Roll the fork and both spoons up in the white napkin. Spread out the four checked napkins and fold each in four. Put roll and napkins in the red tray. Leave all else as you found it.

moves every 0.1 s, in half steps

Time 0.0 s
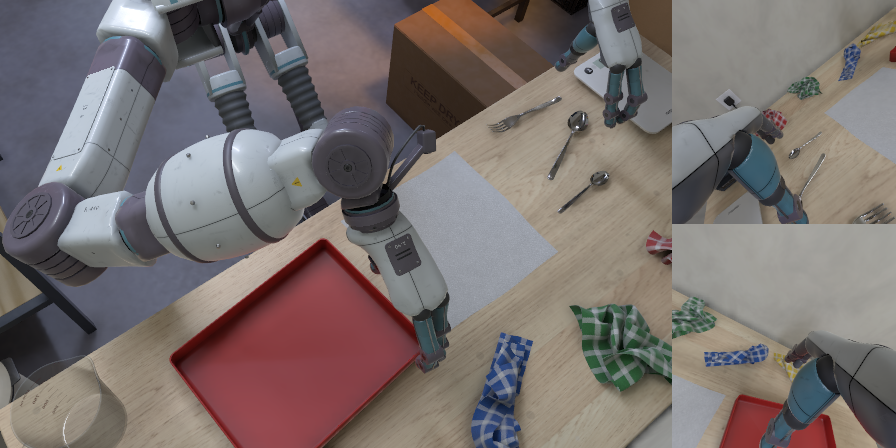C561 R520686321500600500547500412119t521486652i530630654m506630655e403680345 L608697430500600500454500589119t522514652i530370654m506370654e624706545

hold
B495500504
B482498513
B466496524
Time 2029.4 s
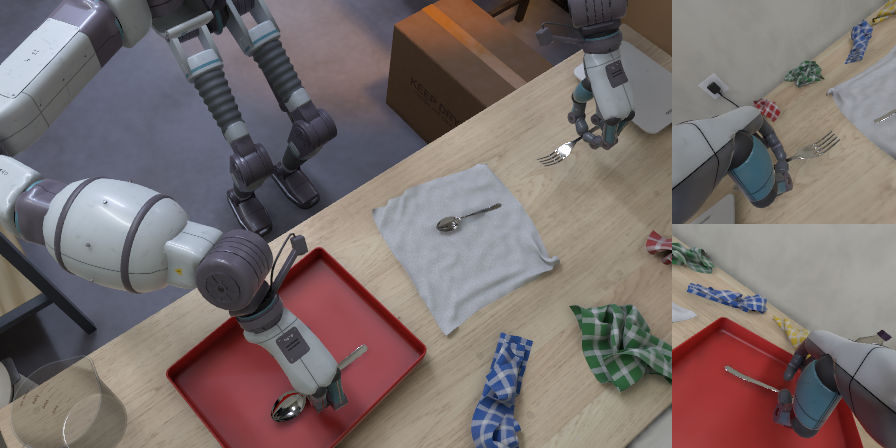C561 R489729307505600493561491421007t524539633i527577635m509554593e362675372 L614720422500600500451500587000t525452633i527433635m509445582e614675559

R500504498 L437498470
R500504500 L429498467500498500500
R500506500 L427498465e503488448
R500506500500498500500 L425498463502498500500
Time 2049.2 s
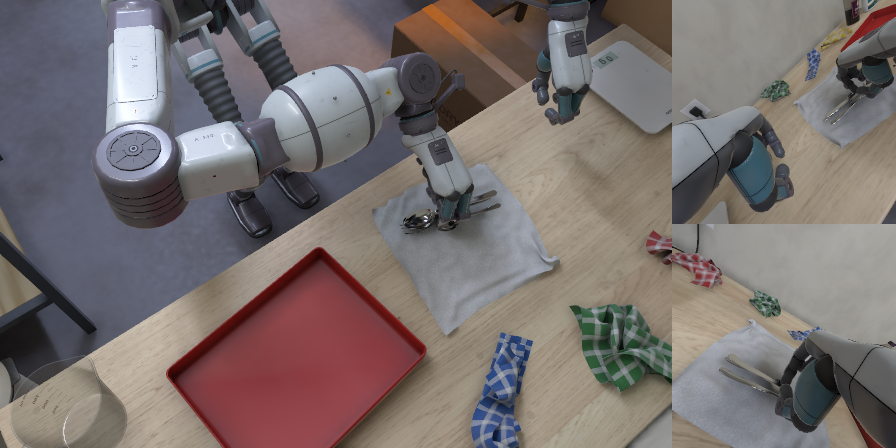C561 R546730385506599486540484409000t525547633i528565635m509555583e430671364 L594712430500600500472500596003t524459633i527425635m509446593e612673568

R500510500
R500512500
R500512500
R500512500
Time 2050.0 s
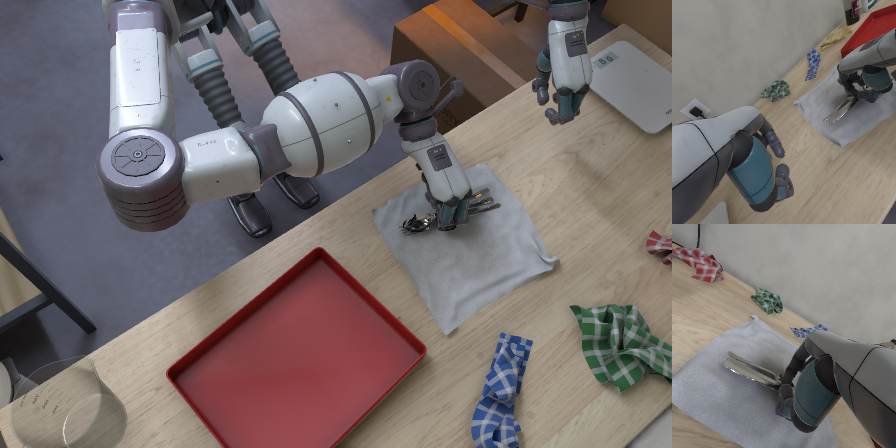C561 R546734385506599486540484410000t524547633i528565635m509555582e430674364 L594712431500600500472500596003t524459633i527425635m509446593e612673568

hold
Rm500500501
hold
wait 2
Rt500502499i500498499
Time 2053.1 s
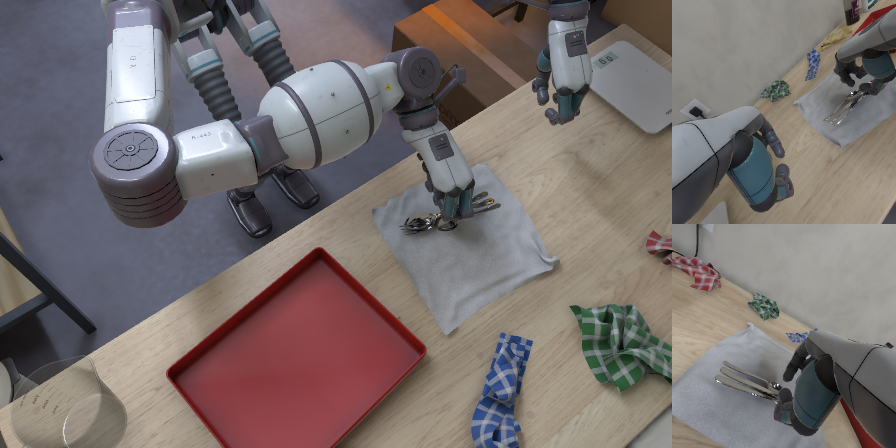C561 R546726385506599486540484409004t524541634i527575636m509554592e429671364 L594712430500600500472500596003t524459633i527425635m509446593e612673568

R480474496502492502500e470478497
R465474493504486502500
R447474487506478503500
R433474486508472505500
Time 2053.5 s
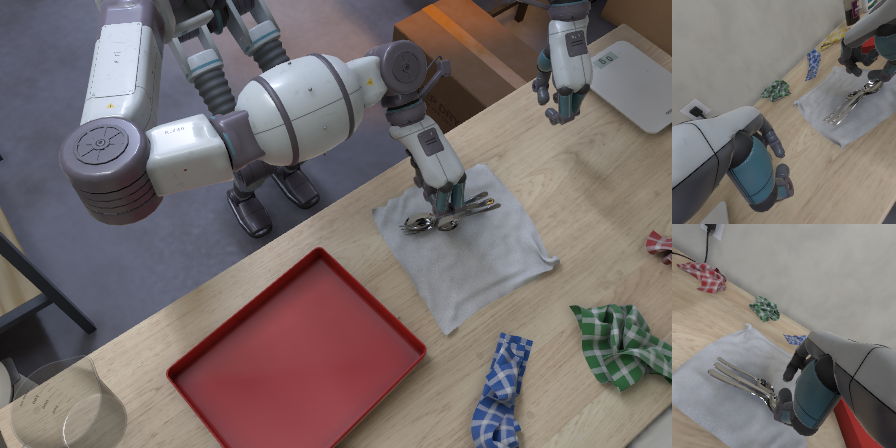C561 R539721384506599488548487414004t524541634i527575636m509554592e419667363 L594712431500600500472500596003t524459633i527425635m509446593e612673568

R425476483508470505500e380494497
R425480481510470505500e383492505
R429484481510474505500
R433484482508476505500
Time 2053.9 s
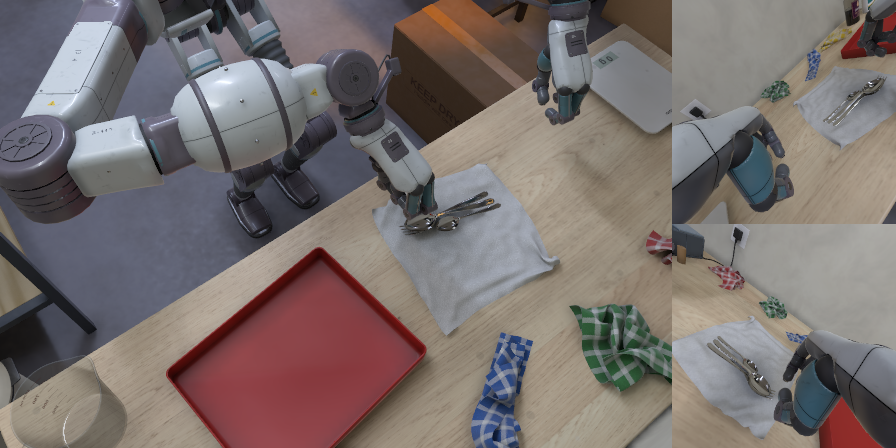C561 R524716381504600494566493425004t524541634i527575636m509554592e395666363 L594711430500600500472500596003t524459633i527425635m509446593e612673568

R433496484506478505500
R438494480506480505500
R440496480506482505500
R442496480504484502500e428504521
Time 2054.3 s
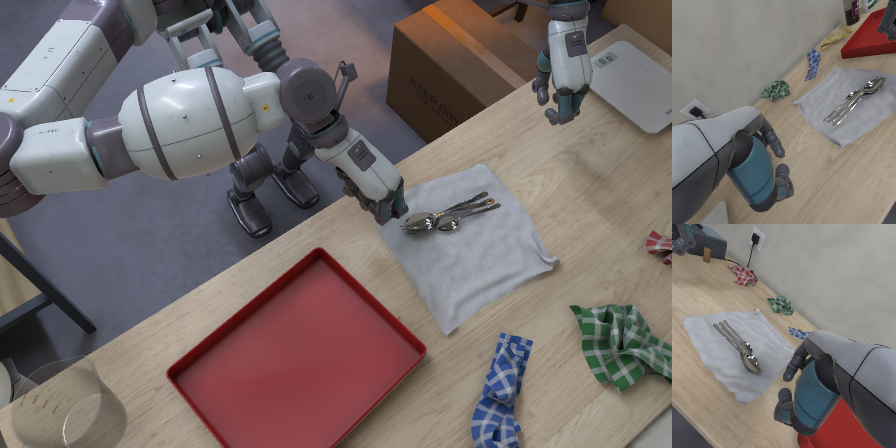C561 R510715377501600498576498436004t524541634i527575636m509554592e377669367 L594712430500600500472500596003t524459633i527425635m509446593e612673568

R451498483504488502500e440502518
R463498488504492502500e458502514 Le500502502
R483496492502496502500e475498508
R494498497
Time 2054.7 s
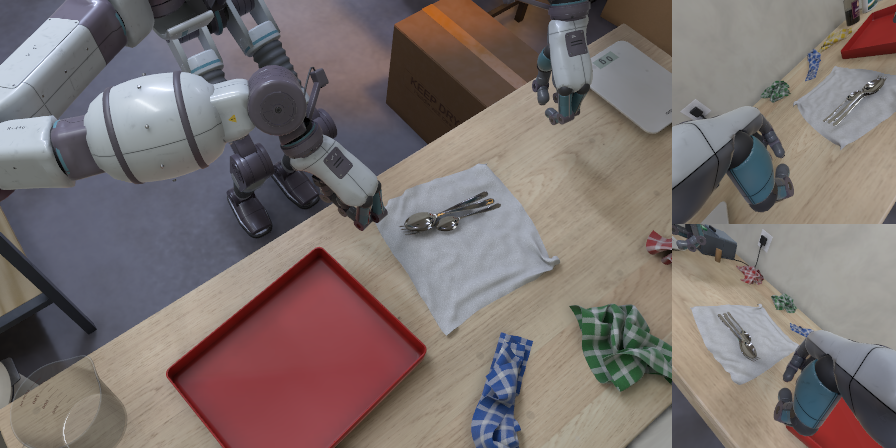C561 R502714375500600500581499441004t524541634i527575636m509554592e367669370 L594711430500600500472500596003t524459633i527425635m509446593e612673568

hold
hold
Li500500501
Lt501504505i499496506m499500505
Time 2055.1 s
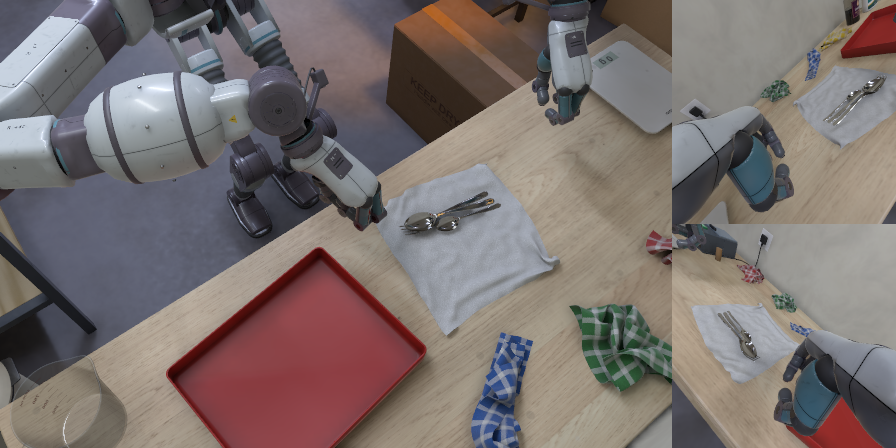C561 R502714375500600500581500441004t524541634i527575636m509554592e367669370 L594712430500600500472500596003t524459633i527425635m509446593e612673568

Lt501517515i497478517m499498523
Lt500537520i499460518m497473550
Lt499545513i502457510m497434553
Lt500531504i506469500m499437534
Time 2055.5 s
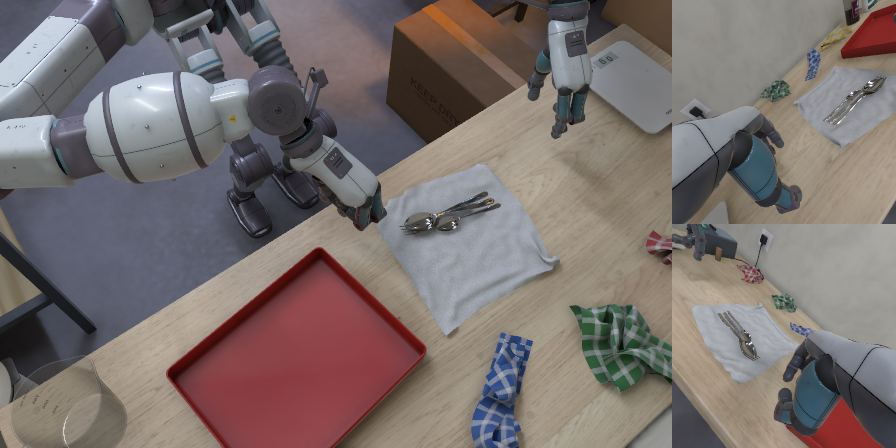C561 R502714375500600500581500441004t524541634i527575636m509554592e367669370 L594712430500600500472500596054t524486653i524392655m506432634e612673568

Lt498517498i505486498m500458509
Lt498509498m501480500
hold
Lt499503499m500494500
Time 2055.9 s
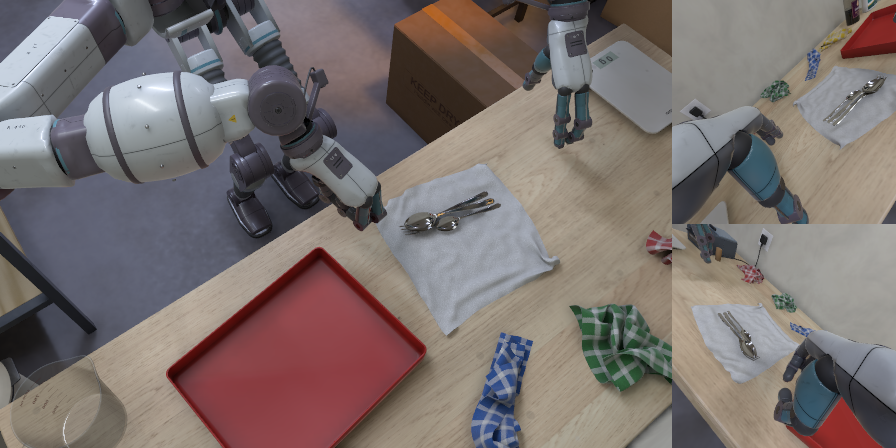C561 R502714375500600500581500441004t524541634i527575636m509554592e367669370 L594712430500600500472500596119t522513652i530370653m506371654e612673568

hold
Rt500496505i499506507m499500506
Rt500483515i498522517m499504525
Rt499463519i500541518m497529550
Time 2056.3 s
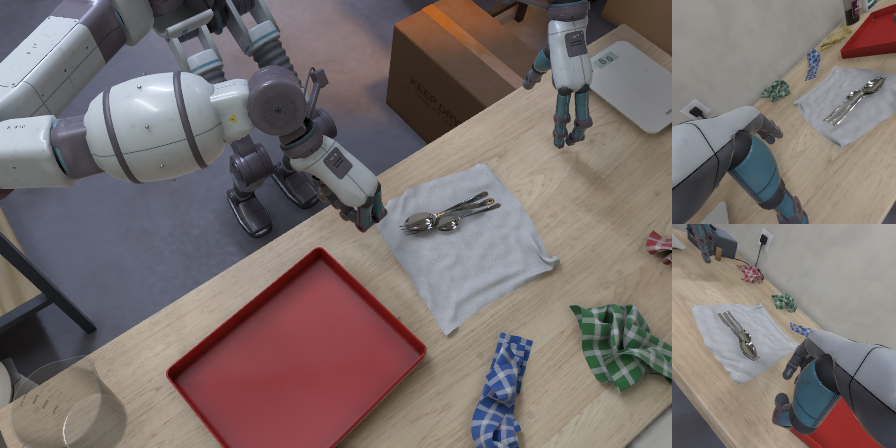C561 R502714375500600500581500441023t524530645i525592650m508555611e367669370 L594712430500600500472500596119t522514652i530370653m506370655e612673568

Rt498454512i503541509m497558551
Rt500469504i505525501m499568532
Rt499483499i504511499
Rt499492499i502506499m501522501
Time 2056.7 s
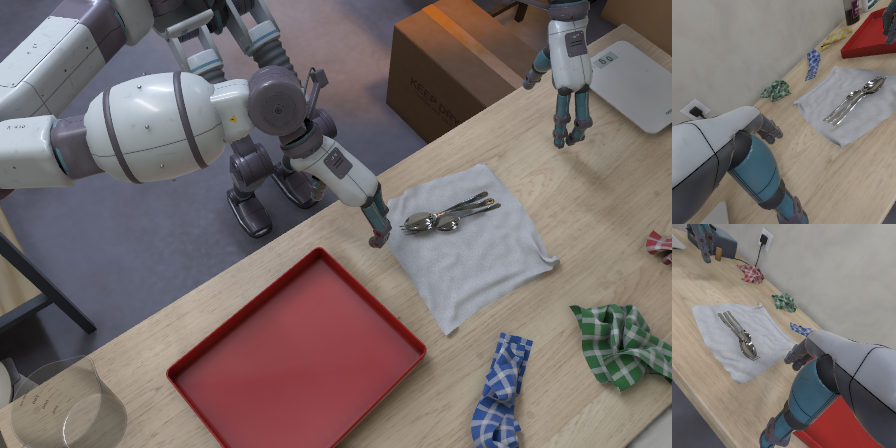C561 R502714375500600500581500441117t523489653i530627654m506626654e367669370 L594712430500600500472500596119t522514652i530370653m506370655e612673568

Rm500507500
hold
hold
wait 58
R502500502t500505501i500497501m500499500 L496502498t500494502i500504501m500501500
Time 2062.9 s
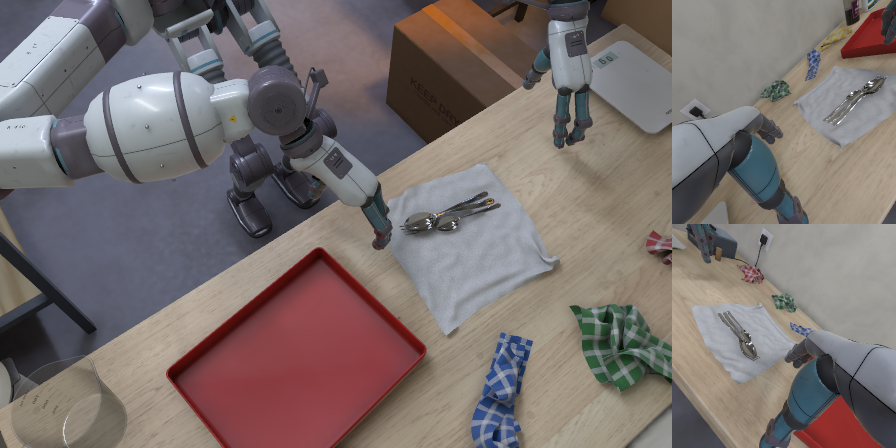C561 R502714375500600500581500441119t522487652i530629654m506630655e367669370 L594712430500600500472500596119t522514652i530370653m506370655e612673568

R504502504500502500500t500508501i500493501m500496500 L490502495t500490502i500507501m500504500
R503504506t500511501i500490501m500492500 L486504495t500488501i500509501m500508500
R505504507500504500500t499510500i500490500m500490500 L487504493500502500500t500488500i500509500m500510500
R507504509500504500500t499510500i500491500m500490500 L485504493t500491499i500510500m500511500
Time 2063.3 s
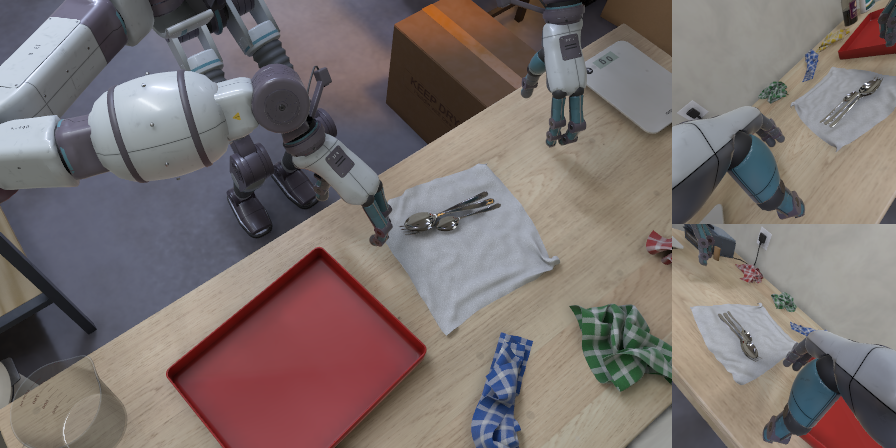C561 R503715376500600500579500439098t522500653i530617655m506620655e368669369 L592712429500600500473500596097t522499653i530383655m506379654e613673566

R507504509500504500500t500510500i500490500m500490500 L481506490t500491500i500510500m500511500
R507504511500504500500t500511500i500490500m500489500 L479508490t500490500i500510500m500511500
R509506511500506500500t500511500i500490500m500489500 L479508490500502500500t500489500i500510500m500510500
R509506511500506500500t500511500i500490500m500489500 L479506490t500489500i500511500m500510500
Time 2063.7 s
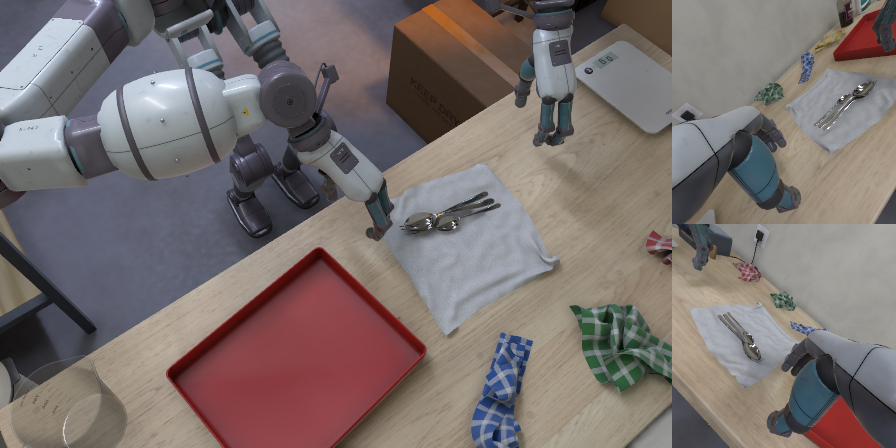C561 R505716378500600500577500437075t521511653i530605655m506608655e371669368 L588714427500600500474500596075t522488653i530394655m506392654e613674563

R509506511500504500500t500510500i500489500m500489500 L479508490500502500500t500490500i500511500m500511500
R509506513500504500500t500509500i500489500m500489500 L477508488t500491500i500511500m500511500
R509508515500504500500t500509500i500489500m500489500 L475510488t500492500i500511500m500511500
R509508513500504500500t500509500i500494500m500489500 L475510488500502500500t500492500i500505500m500511500
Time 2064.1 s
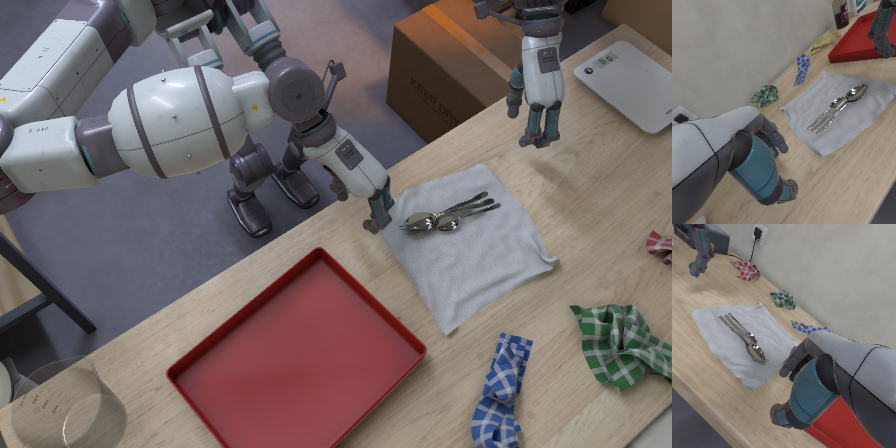C561 R507718381500600500575500434046t521525653i530590655m506592655e375669367 L582716425500600500475500597046t522475653i529410655m506407655e614674560

R511508513500506500500t500502500i500495500m500495500 L475512490t500498500i500505500m500505500
R511508513t500502500m500496500 L475510488t500498500m500505500e502494480
R511510513500504500500i500497500m500499500 L475510488m500501500
R509510513t501508499i500494499m500496499 L477510488t500491498i500506499m500504499
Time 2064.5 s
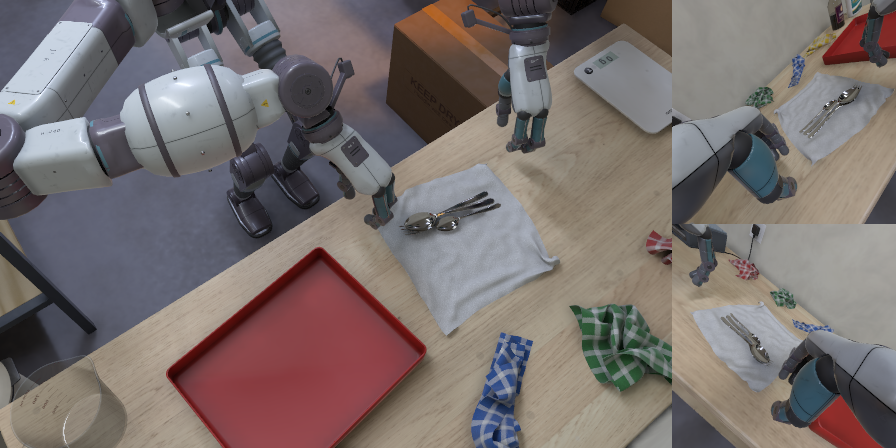C561 R509719384500600500573500431039t521528653i530586655m506587655e379669366 L577718422500600500475500597039t522472653i529413655m506413655e614674555

R509508513500502500500t500502500i500500499m500499500e515498495 L477512490500502500500t500498500i500501500m500501500
R509508513i500501500e514494497 L479512490t500496499i500503499m500502499e502504482
R509508511500502500500 L479510492t500502500i500498500m500499500e501498486
R509508511 L479508490t500502500
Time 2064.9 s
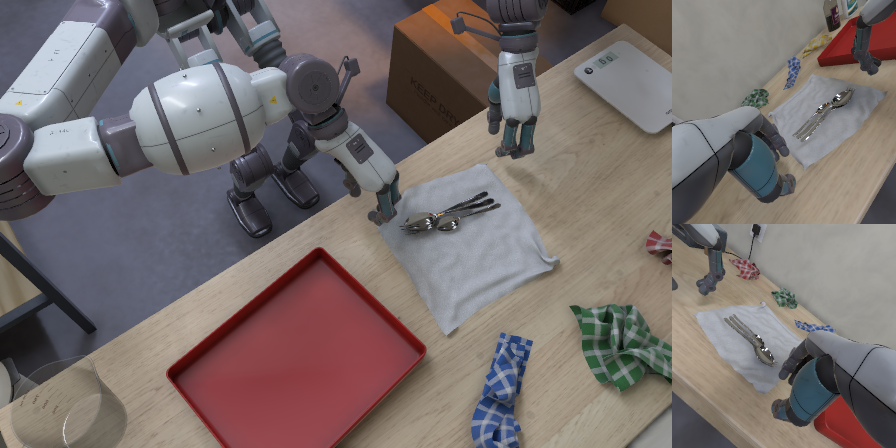C561 R511721386500600500572500430036t522530653i530586655m506586655e382669365 L573720420500600500476500597033t522469652i529416654m506414654e615674552

R507514513 L479516492
R509514513 L479516490t500501501
R511514513 L479518490
R511514513 L479516490
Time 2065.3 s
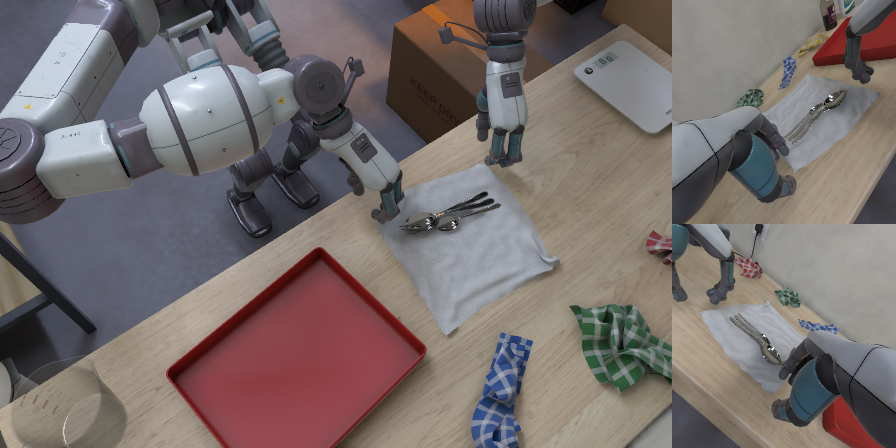C561 R513724389500600500572500430036t521530653i530586655m506586655e385670365 L568724418500600500476500597036t521470653i529414654m506414654e615675548

R509514511 L481514492
R505512509 L484512495
R503508506 L488510495
L492506497
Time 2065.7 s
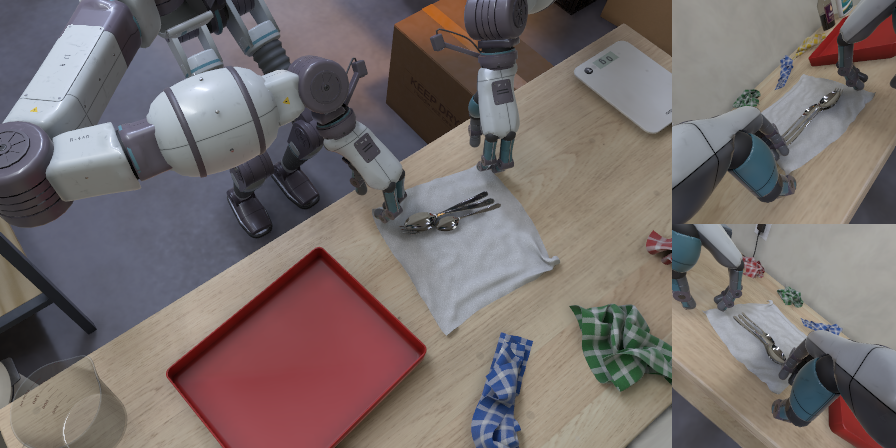C561 R514726390500600500572500430036t521530653i530586655m506586655e388671364 L565726417500600500476500597036t522470653i529414654m506414654e615677545

hold
hold
hold
R502508500 L502506500
R502514500 L502514500
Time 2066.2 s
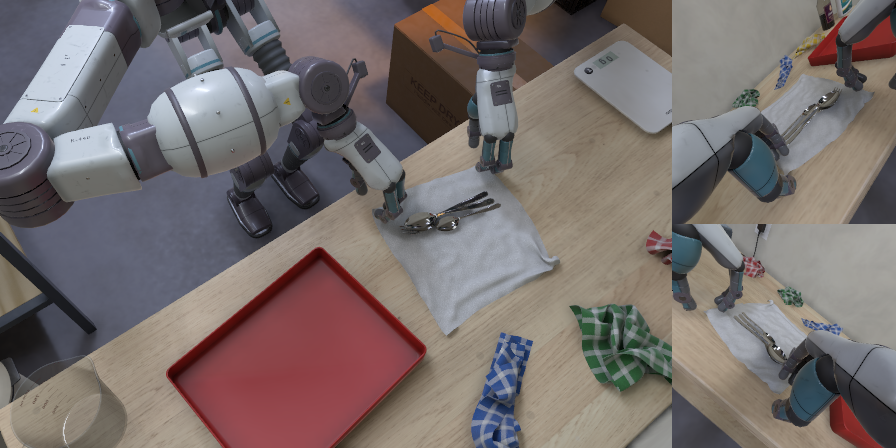C561 R514727391500600500572500430036t521530653i530586655m506586655e388672364 L565727417500600500476500597036t522470653i529414654m506414654e615677545

R500520500 L500520500
R500522500 L500522500
R500520500 L500520500
R500516500 L500516500e500500500
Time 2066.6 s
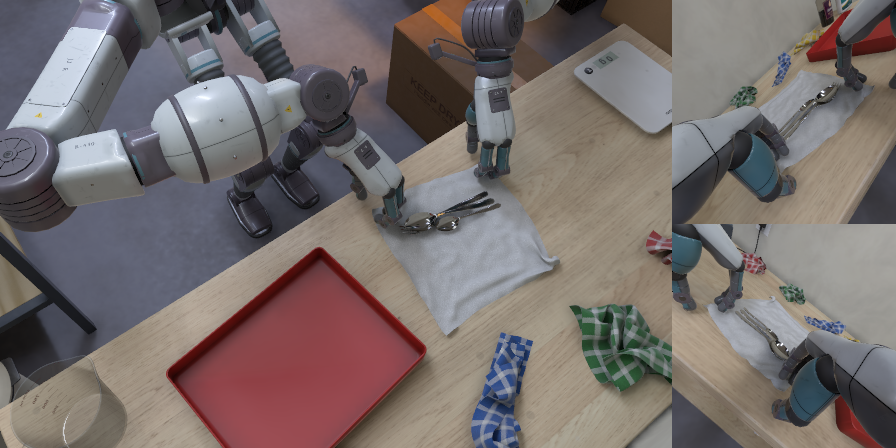C561 R514731390500600500572500430036t521530653i530586655m506586655e388674364 L565731417500600500476500597036t522470653i529414654m506414654e615679545

R500510500e500498500 L500510500
hold
hold
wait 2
R500502500 L500502500
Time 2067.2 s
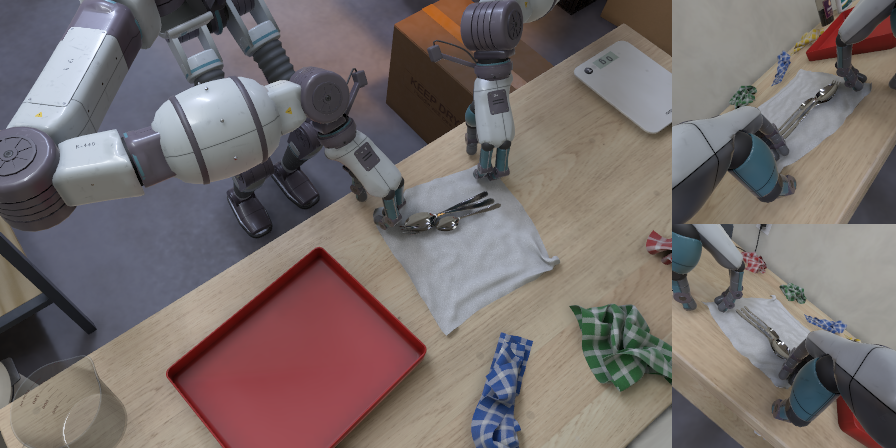C561 R514732390500600500572500430036t521530653i530586655m506586655e388674364 L565732417500600500476500597036t522470653i529414654m506414654e615679545

R500504500 L500504500
R500506500 L500506500
R500506500 L500506500
R500506500 L500506500
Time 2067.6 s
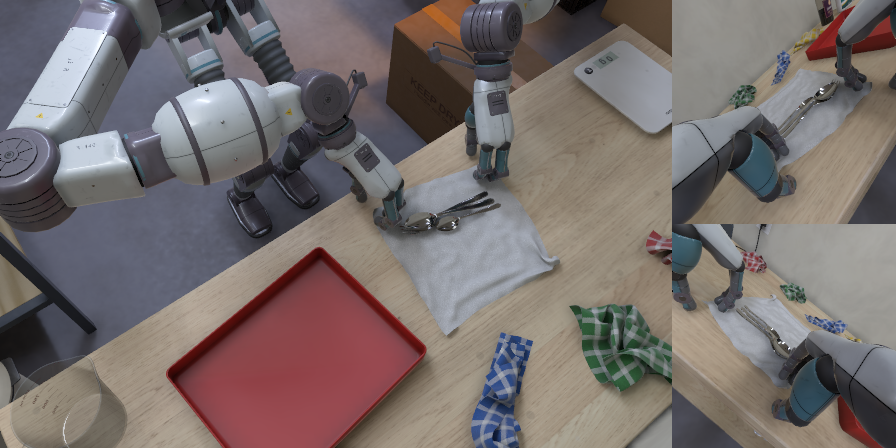C561 R514733390500600500572500430036t521530653i530586655m506586655e388674364 L565733417500600500476500597036t522470653i529414654m506414654e615679545

R500508500 L500506500
Ri500501500
R500506500m499500500
hold
Lt500501500
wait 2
Rt500504500i500497500m500496500 Lt500496500i500502500m500503500
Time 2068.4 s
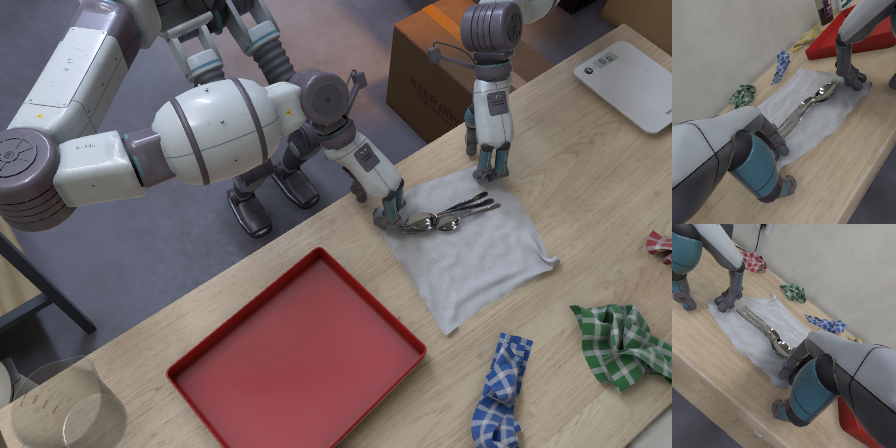C561 R514733391500600500572500430036t521530653i530586655m505586654e388675364 L565733417500600500476500597036t521470653i529414654m506414654e615679545

R502506498t500505500i500495500m501495500 L500506496t500495500i500504500m500504500
R504506496m501495500 L503506494m500504500
R505506494t500506500i500495500m500495500 Lt500494500i500504501m500504501
R505506494t500506500i500495500m500495500 L503506494i500504501m500504501
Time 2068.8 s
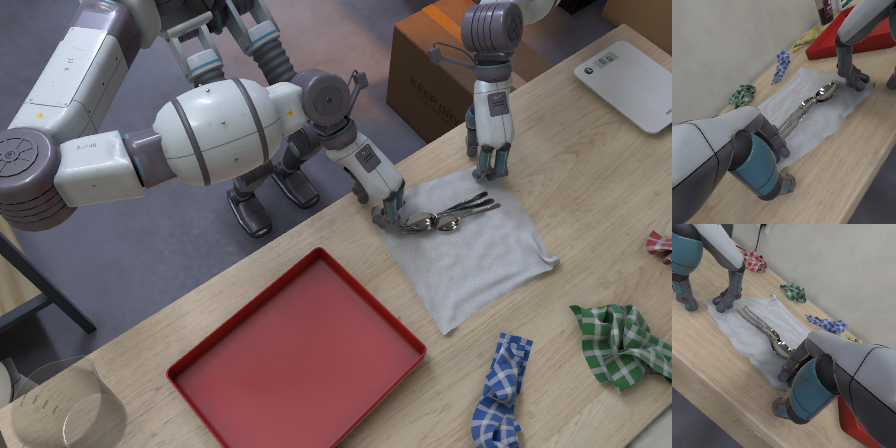C561 R515733390500600500572500430026t521533654i530580655m506579655e388674364 L565733417500600501476500597028t521467654i529419655m506419655e615679544

R505506494t500506500i500495500m500495500 L503506492t500494500i500505500m500505500
R505506494t500507499i500495500m500495500 Lt500494500i500507500m500506500
R505506494t500508499i500495500m500495500 L503506494t500494500i500506500m500506500
R505506494t500508499i500495500m500495500 L503508492t500493500i500506500m500505500
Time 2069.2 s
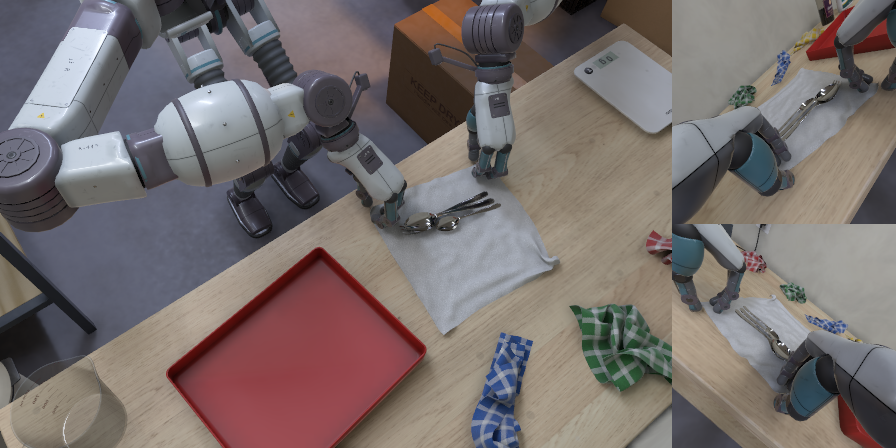C561 R515733389500600500572500430014t521539653i530573655m506573655e389675364 L565733416500600500476500597015t521462654i529427655m506426655e615679543

R505506494i500495500m500495500 L503506492t500492499i500507499m500506499
R505506494t500505500i500494500m500495500 L503506494t500491499i500507500m500506500
Rt500504500i500494500m500495500 L503506494t500491499i500506500m500505500
R502508496t500505500i500494500m500495500 L503506494i500506500m500505500
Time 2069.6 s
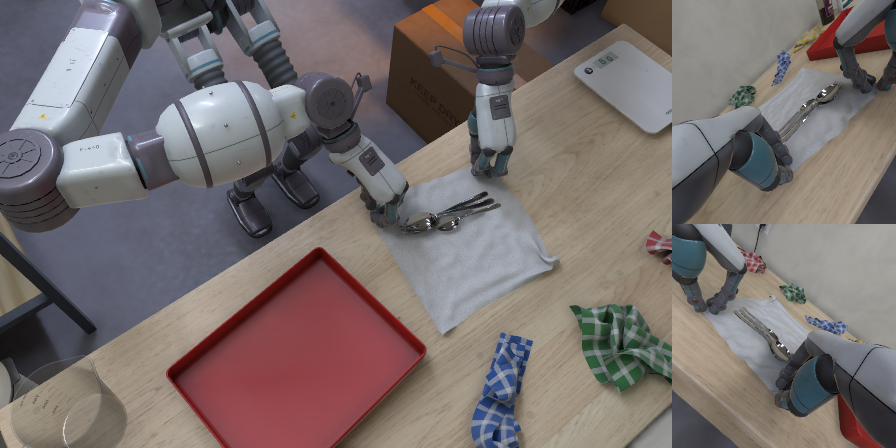C561 R516733389500600500572500430004t521543654i530568655m506567655e389675363 L566733415500600500476500597002t521456654i529434655m506432655e615679542

Rt500506500i500493500m500495500 Lt500493500i500506499m500505500
Rt500507500i500494499m500495500 Lt500494500m500505500
Rt500508499m500496500 Lt501493499m500505500
R502508496t500509499 Lt501490497i500506498m500502499
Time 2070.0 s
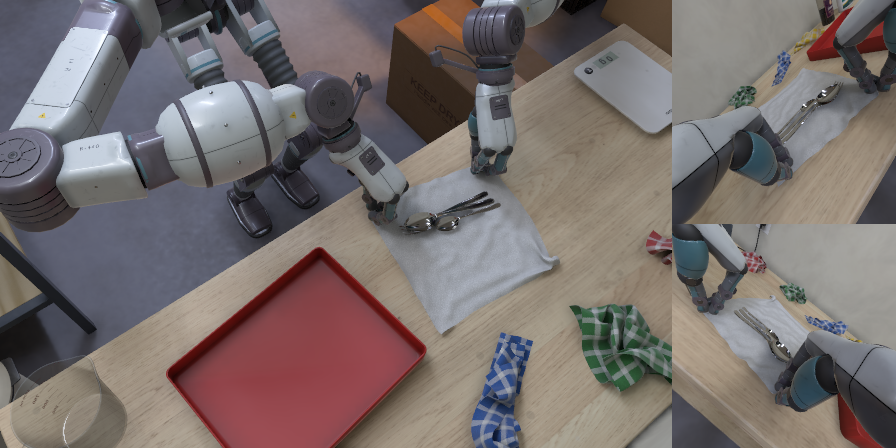C561 R516733389500600501572500431000t521547654i530561654m506561655e389675363 L566733415500600500476500597000t521452655i530437655m506439655e615679542

Rt501511497i500495499m500498499 Lt502477492i499514495m500505497
Rt503522492i499487495m501494497 Lt504467485i499522490m501508494
Rt505534485i499479490m501490494 Lt505464483i499524488m501510494
R500504496t505536483i498476489m501490494 L500502498
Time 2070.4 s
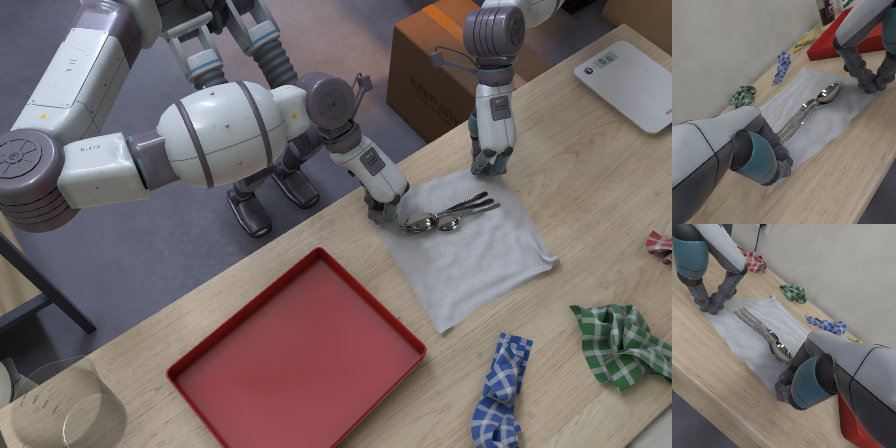C561 R516733389500600500572500431000t520551653i529561654m506558653e390675363 L566733414500600500476500597000t520448653i529438655m507440653e615679542

R500496496 L500494498
R500486496t506534484 L502486496
R500478498 L502478496
R500478500 L500478498
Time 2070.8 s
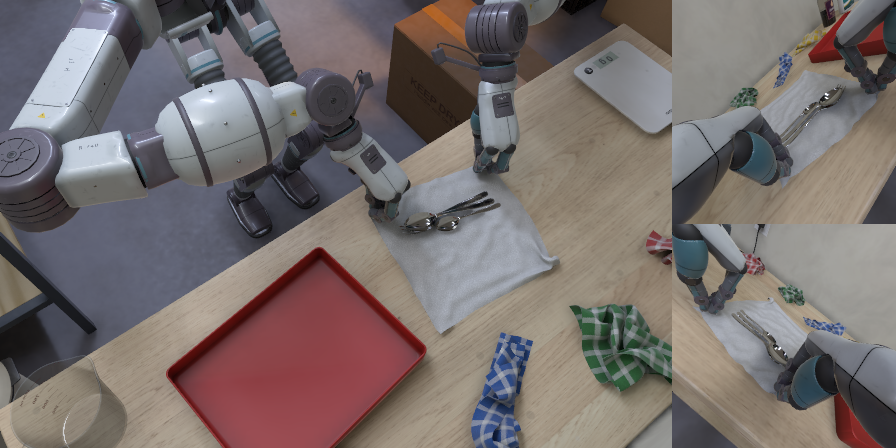C561 R517730388500600500572500430000t520551653i531560654m507558653e389674363 L566730414500600500476500597000t520448653i529438655m507440653e615679542

R500480500i497478489 L500480500
R502486498 L500488500
L502494498t501501500i500498500m499496501
hold
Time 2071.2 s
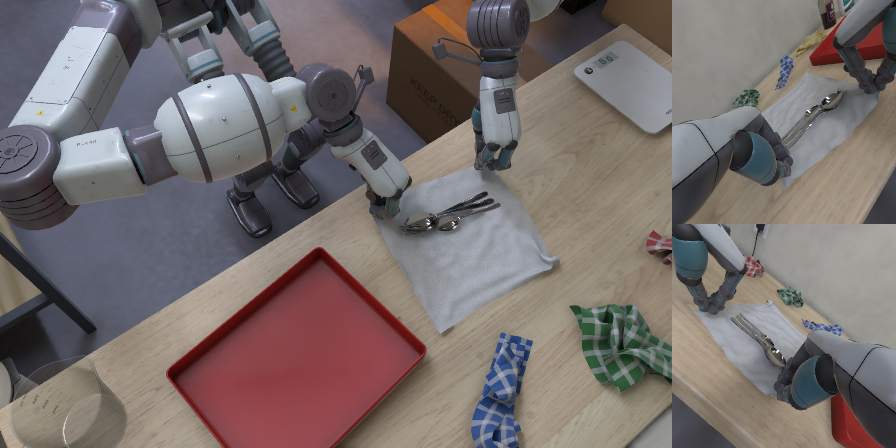C561 R517728388500600500572500430000t520552653i531561654m507558653e389673364 L566728414500600500476500597000t520449653i530436655m506438653e615678542

Lt502496499i500502499m499498501
Lt503482493i500512495m500504498
Lt503485495i500510496m500503498
Lt502493498i499505498m500501500
Lt501497499i499502499m500499500
Lt501500500i500501500m500499501
hold
Lt501499499i500502499
hold
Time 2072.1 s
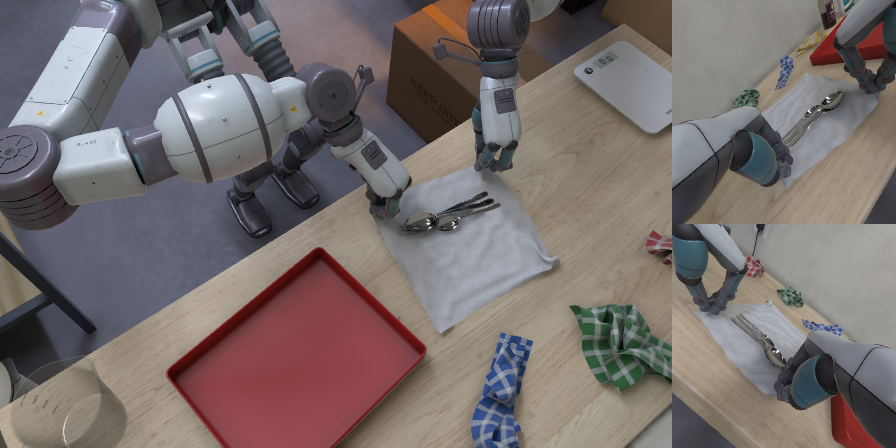C561 R517728388500600500572500430000t520552653i531561654m507558653e389673364 L566728414500600500476500597000t520449653i530435655m505437654e615678542

hold
Lt501497499i500502499
Lt501500500i500499500m500498500
L500502502t501510501i500490501m500490501
Lt500521501i501483501m500479501
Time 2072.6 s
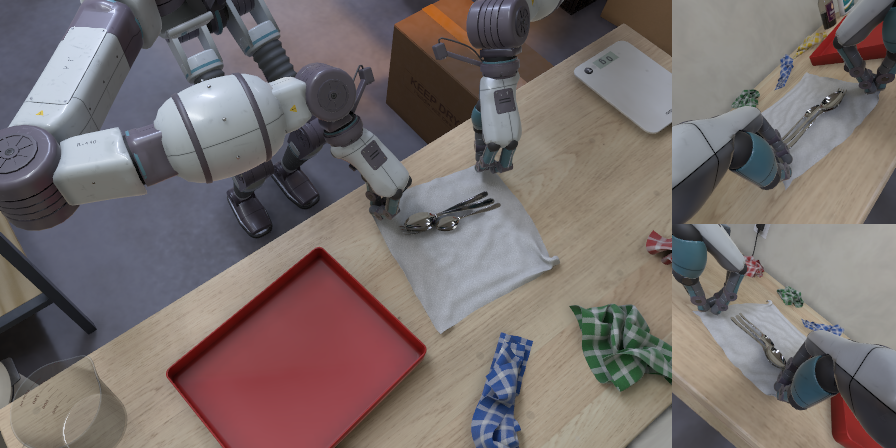C561 R517728388500600500572500430000t520552653i531561654m507558653e389673364 L566728414500600500476500597004t521454653i530429655m505430655e615678542

L500504500t500522500i500481500m501483499
L500504500i500485500m500486500
L500506500m500493500
L500506500
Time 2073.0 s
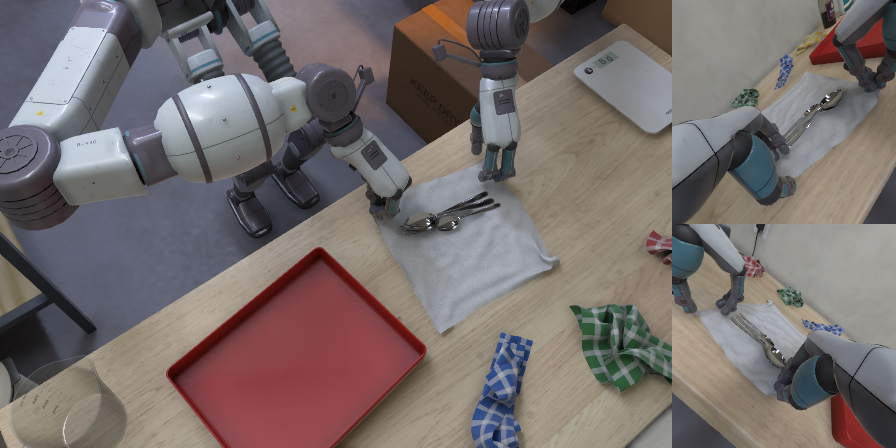C561 R517728388500600500572500430000t520552653i531561654m507558653e389673364 L566729414500600500476500597040t521472653i531411655m506413655e615678542

L500506500500500502500t501500501i499500500
L500506500
Li500501499
L500504500
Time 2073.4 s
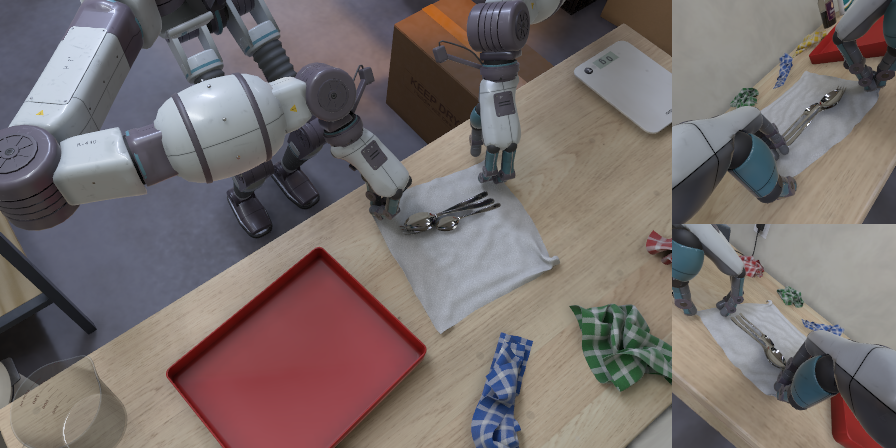C561 R517728388500600500572500430000t520552653i531561654m507558653e389673364 L566730414500600500476500597040t521472654i530412655m506412655e615679542

L500504500
hold
hold
hold
L500504500
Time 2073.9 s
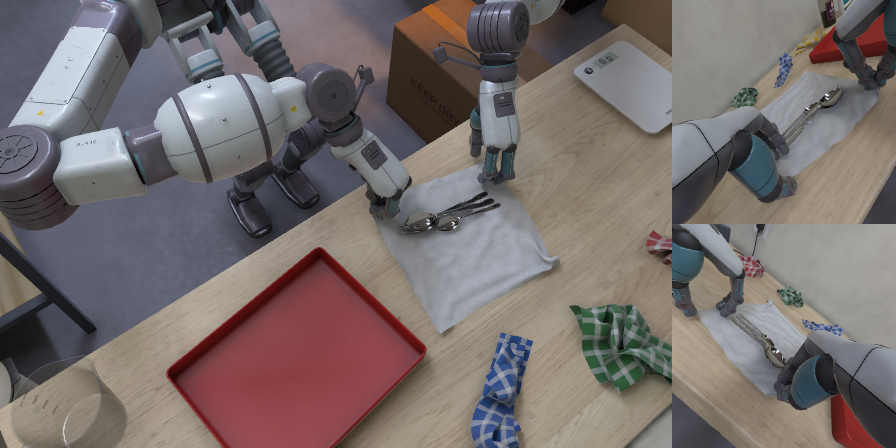C561 R517728388500600500572500430000t520552653i531561654m507558653e389673364 L566730414500600500476500597040t521472654i530412654m506412655e615679542

L500508500
L500510500
L500508500
L500506500
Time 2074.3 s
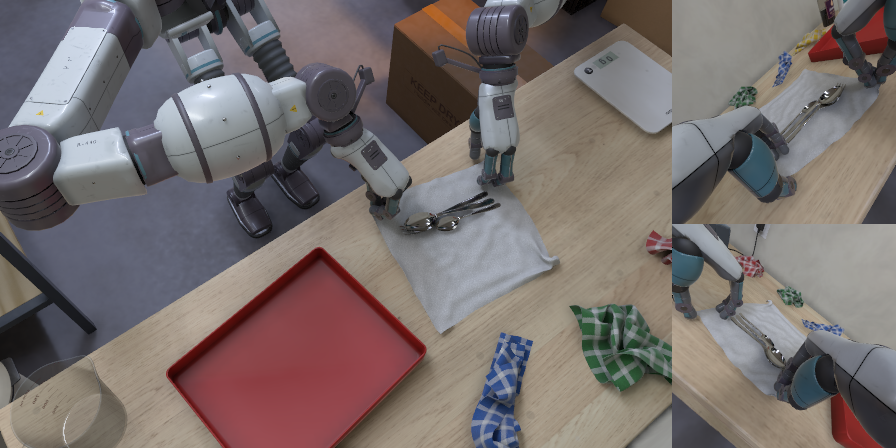C561 R517728388500600500572500430000t520552653i531561654m507558653e389673364 L566732414499600500476500597040t521472654i530412654m506412655e615680542

hold
hold
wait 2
L500504500
L500506500
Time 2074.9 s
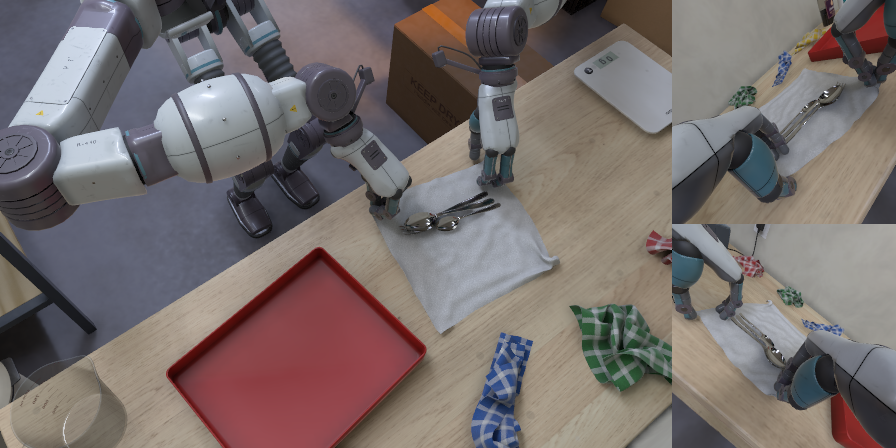C561 R517728388500600500572500430000t520552653i531561654m507558653e389673364 L566732414499600500476500597040t521472654i530412654m506412655e615680542

L500508500
L500508500
L500510500
L500508500t500500499
hold
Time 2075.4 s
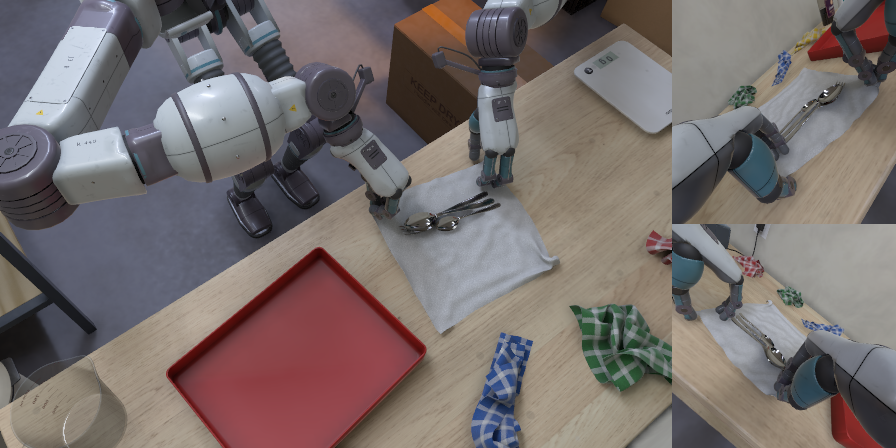C561 R517727388500600500572500430000t520552653i531561654m507558653e390673364 L566733414499600500476500597040t521472653i530412654m506412654e615680542

Lt500501500
Lm500499500
Li499499500
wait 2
Lt500497500i500503500m500503500
Lt500495500i500504500m500505500
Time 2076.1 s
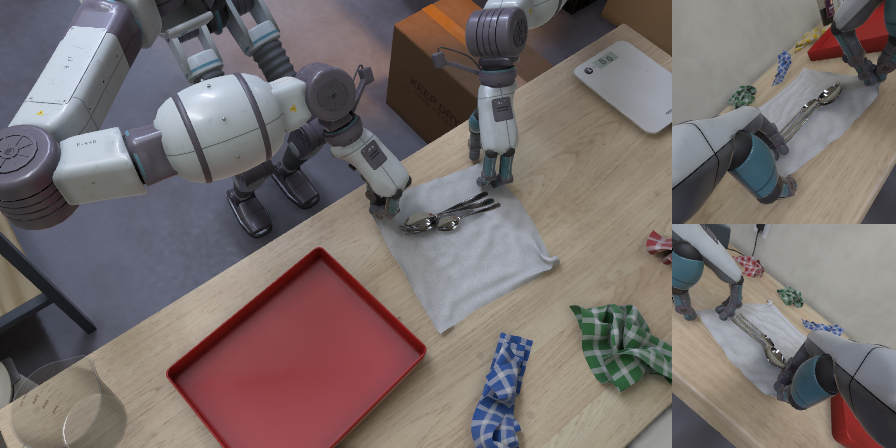C561 R517727388500600500572500430000t520552653i531561654m507558653e389673364 L566733414499600500476500597038t521472653i529413654m506413654e615680542

hold
Lt500495500i500504500m500505500
Lt500495500i500504500m500505500
Lt500494500i500504500m500505500
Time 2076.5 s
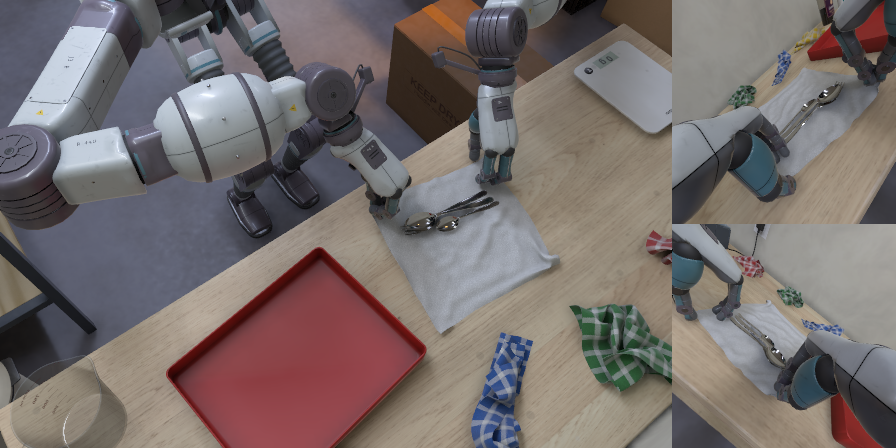C561 R517727388500600500572500430000t520552653i531561654m507558653e390673364 L566733414499600501476499597031t521471654i529418654m506420654e615680542

Lt500493499i500504500m500505500
Lt500492499i500504500m500505500
L502506498t500492499i500504500m500505500
Li500504500m500505500
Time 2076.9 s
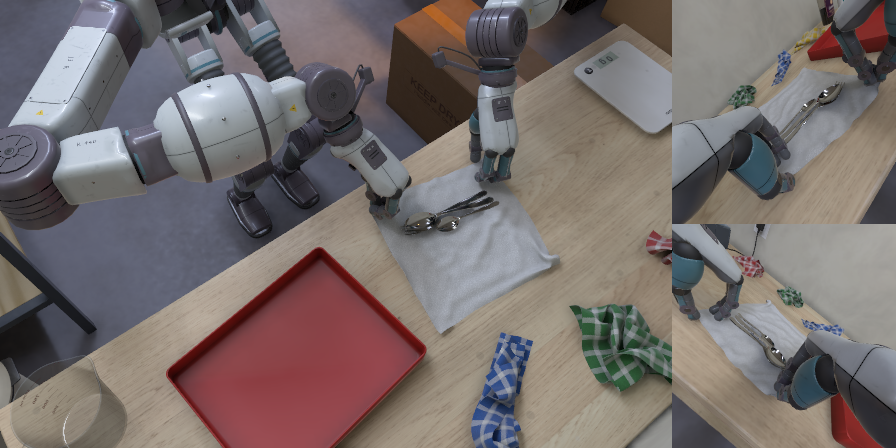C561 R517727388500600500572500430000t520552653i531561654m507558653e389673364 L566733414499600501476499597020t521465653i529423654m506426654e615680542

Lt500494500i501504500m500505500
L500506500t500495500i501504500m500505500
L500508500t500494500i500504500m500505500
Lt500493499i500504500m500505500
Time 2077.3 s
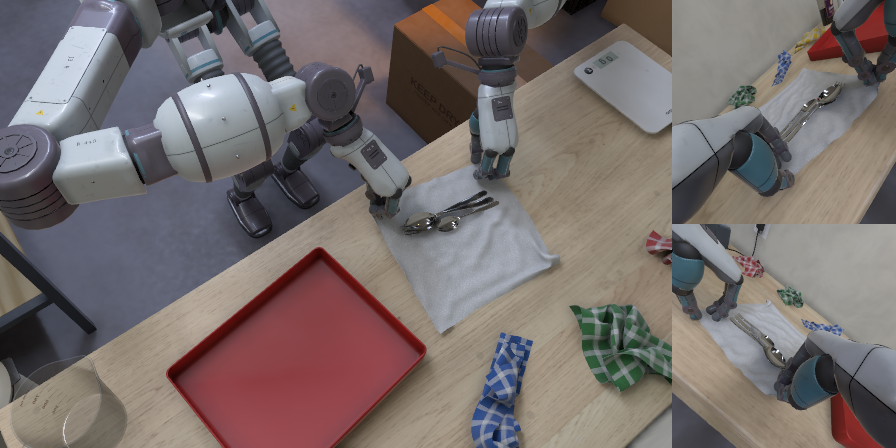C561 R517727388500600500572500430000t520552653i531561654m507558653e390673364 L566733414499600500476499597012t521462654i530428654m506432655e615680542

Lt501492499i500504500m500505500
L502508498t501492499i500505500m500505500
L502506498t501493500i500505500m500505500
Lt500494500i500505500
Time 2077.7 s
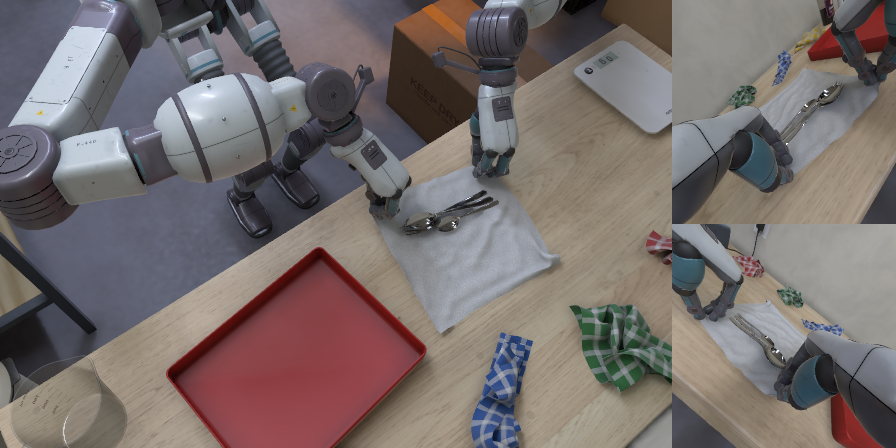C561 R517727388500600500572500430000t520552653i531561654m507558653e389673364 L566733414499600500476500597000t521456654i530434655m506438655e615680542

Lt500493500i500505500
L500508500t500492499i500505499
Lt500492499i500504499
Lt500491499
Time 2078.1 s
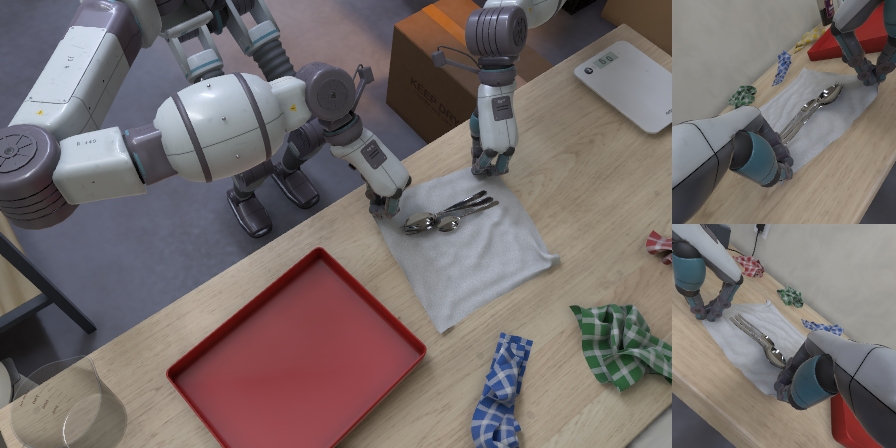C561 R517727388500600500572500430000t520552653i531561654m507558653e390673364 L566733414499600500476500597000t521453654i530438655m506439655e615680542

L502508498t502484495i499508497m501504498
Lt503472489i498517493m501508496
L502506498t505463483i498524489m501511494
L500506500t505466484
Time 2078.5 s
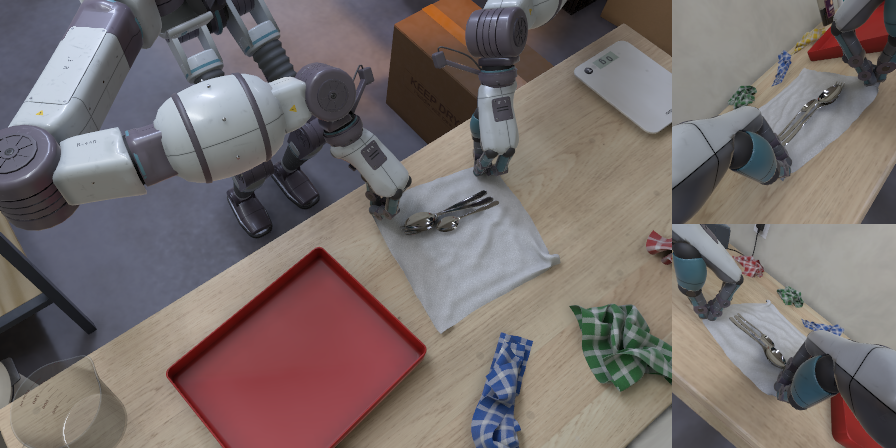C561 R517728388500600500572500430000t520552653i531561654m507558653e389673364 L566733414499600500476500597000t520448653i529437655m506443653e615681542

hold
L500506500
hold
L500508500
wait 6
L500506500
hold
L500508500
hold
hold
hold
L500500498
